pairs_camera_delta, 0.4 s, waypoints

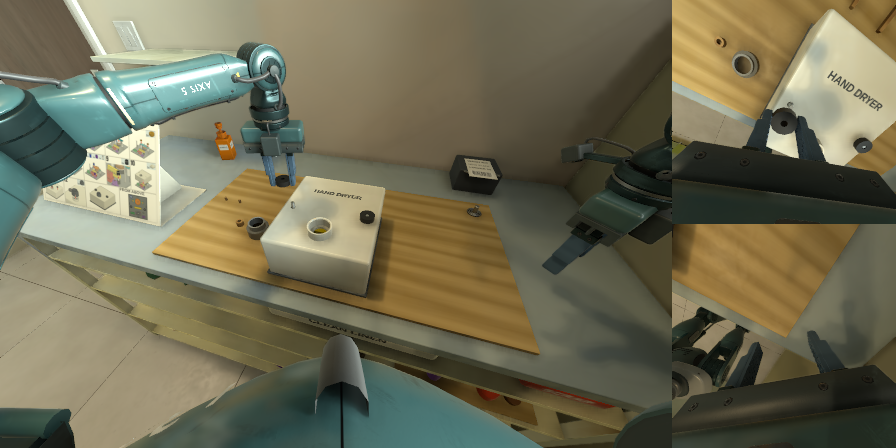R 365 50 352, 0 73 68, 89 -31 34, 64. L -120 -100 503, 0 73 68, 100 -2 1, 33. Base. Head 1 43. Camera 484, 0 -73 -68

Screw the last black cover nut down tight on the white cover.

R: position x=+0 y=+0 z=+0 | L: position x=+12 y=+2 z=+1 rotation rx=-0.1 ry=-1.8 rz=-2.0 grip=-6 | base forward=+0 left=+0 turn_left=+0.0
